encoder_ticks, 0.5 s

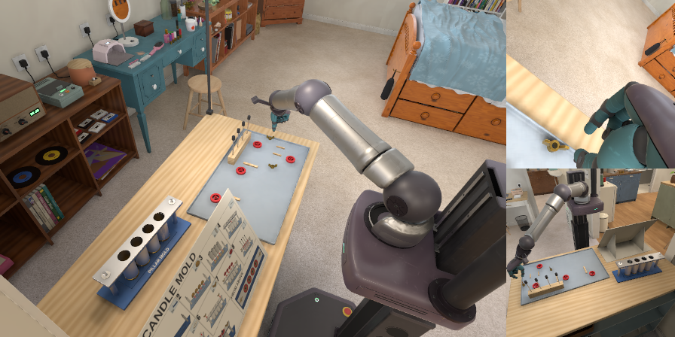R joints 35 79 -28 49 -2 28 53, 513 -567 83, 0 0 -100, 7 -100 0, 10, tips 15 30 124, 15 65 126, 7 44 74, -10 40 66, -21 39 59. Torso joints 859. Base. Camera 279 539 891, 20 -69 -70, -93 -35 8
2447,2950,1730,2609,2026,2363,2651,10,15,30,124,15,65,126,7,44,74,-10,40,66,-21,39,59,859,0,0,2048

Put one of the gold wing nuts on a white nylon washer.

2425,2972,1723,2639,1998,2227,2619,1,15,35,123,15,60,125,7,44,73,-10,41,65,-21,39,59,859,0,0,2048
